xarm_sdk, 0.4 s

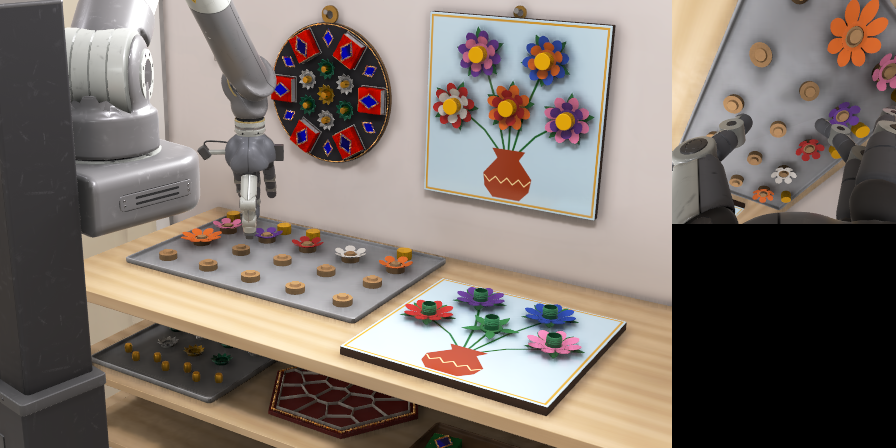R 572 283 898, 2 2 -100, 73 68 2, 86, tips 0 -56 176, 30 123 158, 0 54 178, -30 124 157. Base. Camera -680 -1134 1527, 69 65 -32, 69 -72 1
arm.set_servo_cartesian([572.3, 283.3, 898.4, 178.7, 0.0, 133.0])
arm.set_gripper_position(482)
arm.move_thumb(0.0, -55.8, 176.1)
arm.move_index(30.3, 123.3, 158.3)
arm.move_middle(0.0, 53.9, 178.5)
arm.move_ring(-30.3, 124.4, 157.0)
base.move(0.0, 0.0, 0.0)

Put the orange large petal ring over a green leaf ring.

arm.set_servo_cartesian([569.2, 383.5, 897.2, 178.6, 0.0, 134.7])
arm.set_gripper_position(486)
arm.move_thumb(0.0, -56.2, 176.1)
arm.move_index(30.3, 125.6, 156.7)
arm.move_middle(0.0, 54.3, 178.5)
arm.move_ring(-30.3, 124.1, 157.3)
